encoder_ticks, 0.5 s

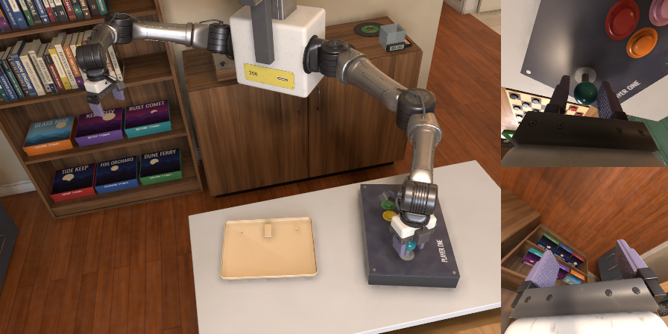R joints 116 56 -102 93 105 -97 122, 534 -360 1090, 1 2 -100, 100 7 2, 94. L joints 89 63 -92 52 -88 87 -142, 551 647 919, 0 0 -100, -75 66 0, 46. Torso joints 334. Base. Camera 1331 727 1860, -62 -43 -66, -50 86 -10
3364,2686,882,3103,3241,943,3436,94,3060,2768,997,2645,1042,3037,435,46,334,0,0,2048

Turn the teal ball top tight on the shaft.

3364,2686,882,3103,3241,944,3436,94,3089,2771,1002,2652,1033,3069,438,62,334,0,0,2048
